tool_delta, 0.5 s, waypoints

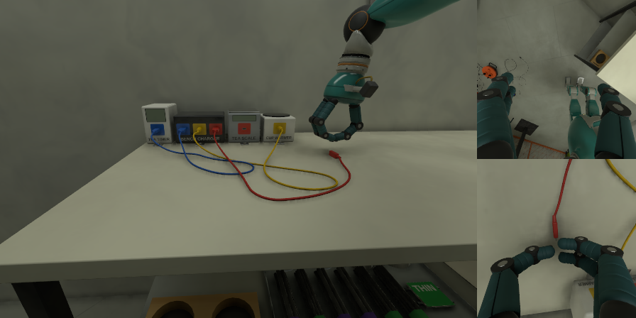R 220 120 463, -13 99 -2, -98 -13 -14, 4, tips 0 -11 130, 12 10 130, -12 10 130. L -502 -182 84, 0 100 0, 83 0 56, 126, tips 0 75 145, 12 -74 147, -12 -74 147. Base. Head -34 20. Camera 154, 0 34 94, 100 0 0

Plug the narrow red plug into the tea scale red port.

R520496525485500498501t500500500i500500500m500500500 L500500500 B500500500
